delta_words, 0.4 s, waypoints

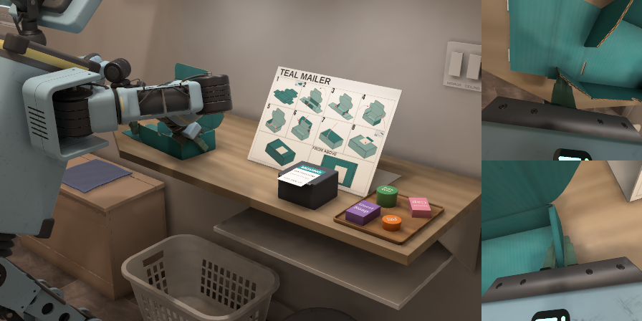R -133 715 1839, 47 77 43, 68 -1 -73, 9. L -365 706 1972, 21 98 -7, 66 -19 -72, 0. Base. Camera 738, -1 38 92, 100 2 0

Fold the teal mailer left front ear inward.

R right 1 down 13 tipaway 1 tipright 2 close 9 L right 49 down 2 away 4 tipnear 3 tipleft 3 B500500500
